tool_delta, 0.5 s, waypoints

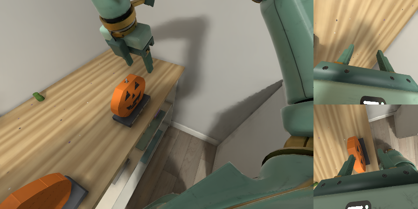R -52 210 327, 16 94 29, 87 1 -49, 64. L -579 225 -101, -24 97 7, -95 -25 21, 63. Base. Camera 457, 0 77 63, 100 0 0

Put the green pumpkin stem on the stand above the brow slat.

R501500501500500500500 L499500500500500500500 B550442408
